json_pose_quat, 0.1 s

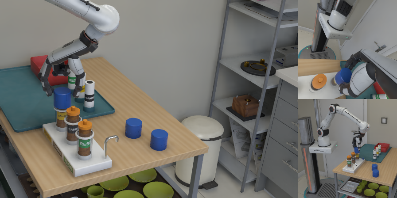R 508 -161 180, -1 -1 -100, -60 80 -1, 66, tips 22 23 177, 33 110 178, 9 111 178, -14 58 93, -31 55 84. Base. Camera -386 -1318 915, 67 58 -46, 68 -73 8
{"arm": {"position": [0.508, -0.161, 0.180], "rotation": [0.005, 0.317, -0.948, 0.006], "gripper": 0.066, "thumb": [0.022, 0.023, 0.177], "index": [0.033, 0.110, 0.178], "middle": [0.009, 0.111, 0.178], "ring": [-0.014, 0.058, 0.093], "little": [-0.031, 0.055, 0.084]}, "base": [0.000, 0.000, 0.000]}

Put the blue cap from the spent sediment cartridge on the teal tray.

{"arm": {"rotation": [-0.002, 0.317, -0.949, 0.004], "index": [0.033, 0.111, 0.178], "little": [-0.030, 0.055, 0.084]}, "base": [0.000, 0.000, -0.001]}
